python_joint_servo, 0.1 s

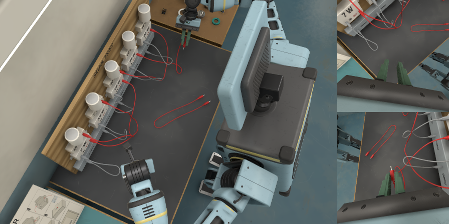R joints 103 69 -86 93 122 -80 -79, 463 -335 194, -11 56 -82, 99 17 -1, 11. L joints 127 78 -90 124 104 -84 -7, 402 317 298, 19 -24 -95, -81 -58 -1, 24. Torso joints 459. Base. Camera 219 489 1446, 13 -34 -93, -92 -39 1
right.servo_j([1.792, 1.197, -1.502, 1.621, 2.124, -1.398, -1.382])
right.gripper.move(0.011)
left.servo_j([2.225, 1.357, -1.578, 2.171, 1.819, -1.462, -0.115])
left.gripper.move(0.024)
torso.move(0.459)
base.move(0.000, 0.000, 0.000)

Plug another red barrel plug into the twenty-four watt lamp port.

right.servo_j([1.824, 1.232, -1.504, 1.668, 2.070, -1.253, -1.109])
right.gripper.move(0.000)
left.servo_j([2.228, 1.357, -1.577, 2.172, 1.820, -1.464, -0.114])
